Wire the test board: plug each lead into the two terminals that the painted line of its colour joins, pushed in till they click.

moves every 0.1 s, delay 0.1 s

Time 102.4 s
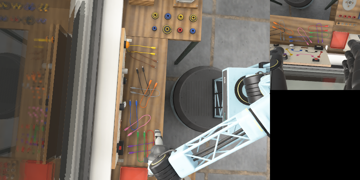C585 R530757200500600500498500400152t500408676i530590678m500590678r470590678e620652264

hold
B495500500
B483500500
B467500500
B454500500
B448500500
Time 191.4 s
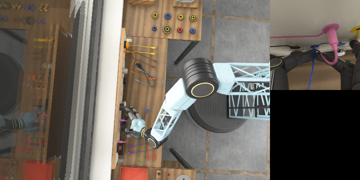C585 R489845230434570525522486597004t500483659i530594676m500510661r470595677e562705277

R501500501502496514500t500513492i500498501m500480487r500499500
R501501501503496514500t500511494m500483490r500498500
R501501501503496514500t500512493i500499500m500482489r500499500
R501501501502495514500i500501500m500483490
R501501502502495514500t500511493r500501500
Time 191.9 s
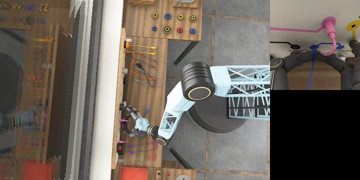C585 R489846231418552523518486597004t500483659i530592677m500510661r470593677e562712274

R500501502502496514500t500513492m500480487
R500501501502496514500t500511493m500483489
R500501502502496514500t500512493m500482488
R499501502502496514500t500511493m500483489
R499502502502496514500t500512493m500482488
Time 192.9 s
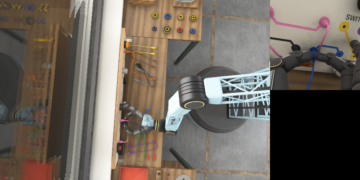C585 R489846231401505511510486599003t500483659i530594676m500510661r470595677e564735265

Rt500511494i500498501m500485491r500498500
R501500500500500502500t500510495i500499501m500485491
Rt500513492i500501500m500481487r500501500
Rt500515490m500478484
Rt500517489m500475482
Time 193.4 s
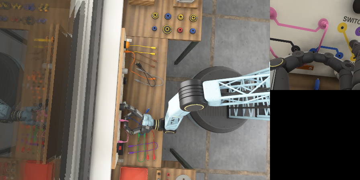C585 R489846232401495510511486599000t500487657i530593677m500504658r470593677e565741263

Rt500517489m500474481
Rt500517489
hold
Rt500516490i500501499m500476482r500502499
Rt500509494i500512494m500487490r500512494
Rt500498499i500517491m500504499r500517491
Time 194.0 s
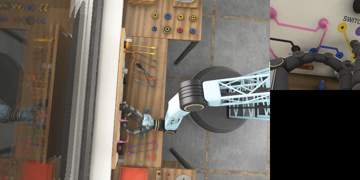C585 R489846231401495510511486599000t500488657i530595677m500504658r470595677e565741263

Rt500493501i500521487m500512502r500526483
Ri500516489m500512502r500520486
Ri500512490r500513489
Ri500509492
Rr500504496
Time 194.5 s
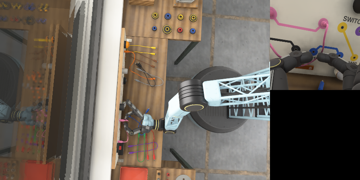C585 R489846231401495510511486599010t500482657i530619662m500516660r470622660e565741263

Rr500503497
R501499500r500503497
R503499500500500499500t500497500m500502500r500503497
R507498499500500497500t500494500m500506500r500503497
R510496499499501493500r500503497
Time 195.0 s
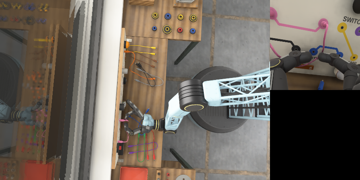C585 R490846231401495510511486599013t500481658i530624657m500517660r470620662e565740264

R510495499498502488500m500504500
R508495499498502484500r500503497
R507495499498502483500r500503497
R507495499498503482500
R507495499498503482500
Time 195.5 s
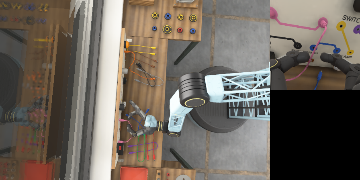C585 R494844231402515512510487599024t500475657i530624657m500522660r470617664e563726269

R507495499498502482500r500506495
R507495499498502482500
R507495499498502483500
R506496500499502486500r500505496
R504497499499501490500r500505496
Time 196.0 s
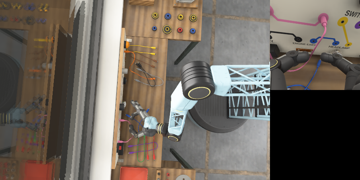C585 R499843231413547516511487598024t500475657i530624657m500522660r470618663e562709276

Rr500505496
Rr500504496
hold
Rr500503497
R504496499
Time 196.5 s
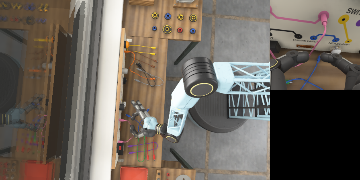C585 R500842230418555516511486599025t500475657i530624657m500522660r470622660e562705278

R516489497r500503497
R528481494r500504496
R537475492
R539475491500502500500
R537484491500506499500
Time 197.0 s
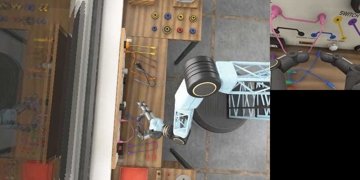C585 R510835228418555516510487599025t500475657i530624657m500522660r470621660e563699277

R528496491499511497500
R514511492499515496500
R503522494499517496500
R497528497499518496500
R491530502498516497500
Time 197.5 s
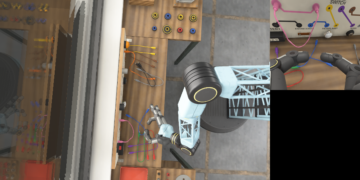C585 R522835225426559531529487595025t500475657i530624657m500523660r470621660e562702271

R480532510499509498500
R471533519499504499500
R466533522
R468530521
R474524517500499500500
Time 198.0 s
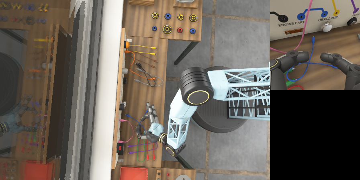C585 R511852231434562542544488589025t500475657i530624657m500523660r470621660e562717271

R482516511
R492508506
hold
R500499500
hold
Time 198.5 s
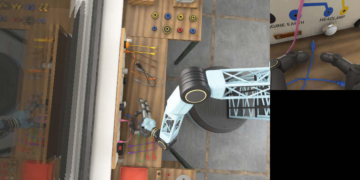C585 R503860236433562541544488589025t500475657i530624657m500523660r470621660e562723272

hold
R493504504
R486508507e501509506
R483512509500499500500
R485514508
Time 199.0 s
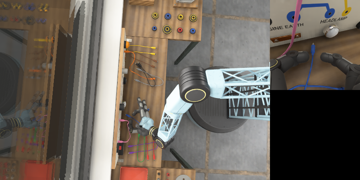C585 R499862238433562541544488589025t500475657i530624657m500523660r470621660e562725273

R491512505
R496510501
R499506500r500502498
Rr500502498
R501504501t500503501m500497500
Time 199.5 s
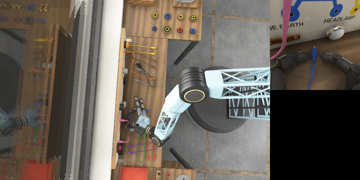C585 R495867239433562541543487589024t500475657i530624657m500523660r470623658e563729273

Rt500504501m500495500
Rt500504501
Rt500504500m500495500r500501499
Rm500495500
Rt500503500m500495500
Rt500503500m500495500
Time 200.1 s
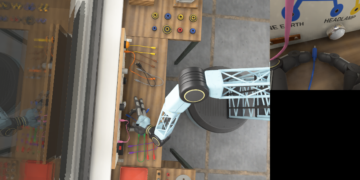C585 R495867239433562541542487590014t500479657i530624657m500516660r470624658e563729273

Rt500504500m500495500
Rm500495500
Rt500504500m500495500
Rt500502499i500499501m500495497
Rt500503498i500497503m500494496r500499501
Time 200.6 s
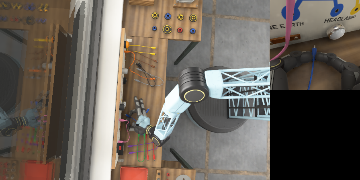C585 R495867239433562541543487590005t500482658i530624657m500510661r470624658e563729273

R501498502t500504498i500496504m500493496r500497502
R501490501t500505498i500495504m500492496r500496503
R500483501i500493506r500497503
R500481501t500506498i500493505m500491495
R500486500t500506497i500493505m500490494r500501499
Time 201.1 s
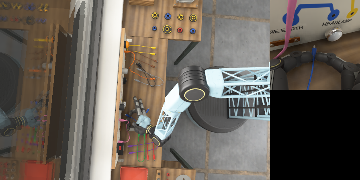C585 R495863240433562541543487590004t500482658i530619662m500510661r470616664e563726274

R500493499t500507497i500493505m500489494r500499501
Ri500492505m500488493r500497502
R500500500t500508496i500492505m500487492r500497502
Ri500492505m500486492r500497502
R500498500t500509495i500492504m500485491r500494504
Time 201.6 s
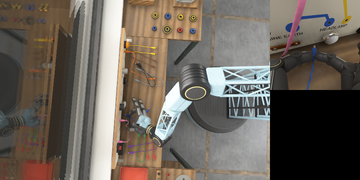C585 R495859240433562541543488590004t500483658i530608669m500510661r470613666e562723275

R502491499500495498500i500492504r500493504
R505482499499490497500
R506475499499487496500t500510494i500496502m500483489r500494504
R506474497500486496500t500510495i500497502m500484491r500493504
R499477486500489496500t500511494m500482489
